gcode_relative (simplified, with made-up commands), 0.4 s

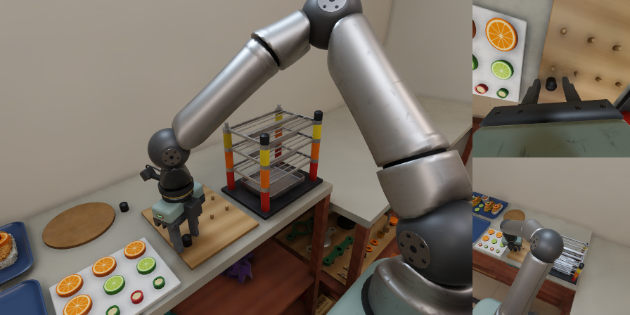R 438 194 25, 0 0 -100, 34 -94 0, 44. Base. Camera 0 391 471, 69 -55 -47, -65 -76 -5

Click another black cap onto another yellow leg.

G91 G1 X0.2 Y0.1 Z-1.1 A0.0 B0.0 C0.0 S0.0
